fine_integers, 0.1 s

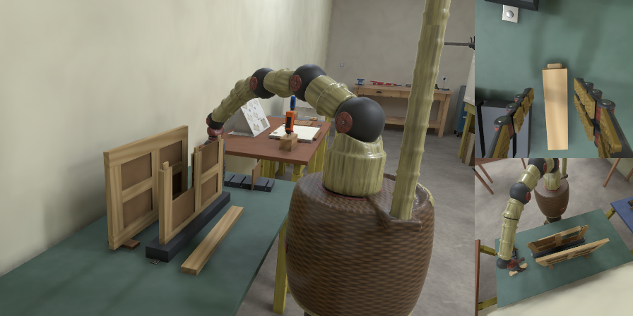R 466 -678 51, -1 0 -100, 100 -10 -1, 64. Base. Camera 349 959 627, 1 -96 -28, -100 -2 4
46625,-67797,5091,-23273,-21095,110,6361,0,0,0

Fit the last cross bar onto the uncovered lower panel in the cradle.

46699,-67784,4720,-23270,-21092,112,6364,-6,-14,0
